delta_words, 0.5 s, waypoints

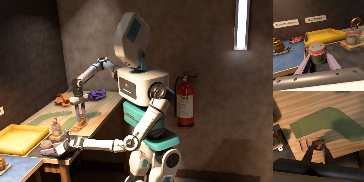R -440 867 2033, 0 100 0, 67 0 74, 35. L -588 899 1660, -86 31 40, 42 0 91, 60. Base. Camera 921, -2 32 95, 100 6 0

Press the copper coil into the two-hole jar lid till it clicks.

R up 38 near 2 tipaway 0 close 14 L right 0 tipaway 0 close 4 B500500500
